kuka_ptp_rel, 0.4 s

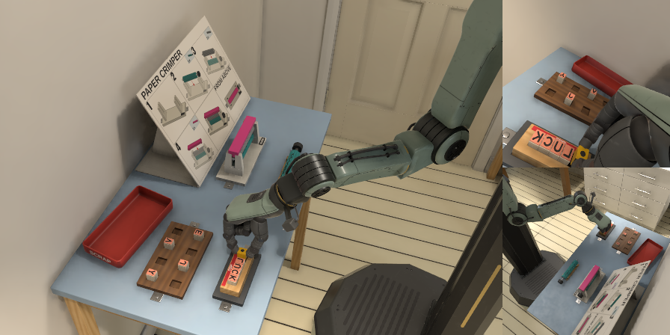R joints -58 1 100 -22 -70 53, 396 410 61, -3 17 -98, 99 17 0, 5, tips 19 38 149, 21 71 151, 8 54 76, -13 52 68. Torso joints 744. Camera 50 1020 992, 34 -63 -69, -87 -50 3

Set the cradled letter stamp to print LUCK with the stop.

PTP_REL {A1 -0.13, A2 0.15, A3 -0.68, A4 -0.14, A5 0.44, A6 0.35}
GRIP(0.0)
SET_thumb({thumb_x 1.9, thumb_y -0.7, thumb_z 0.7})
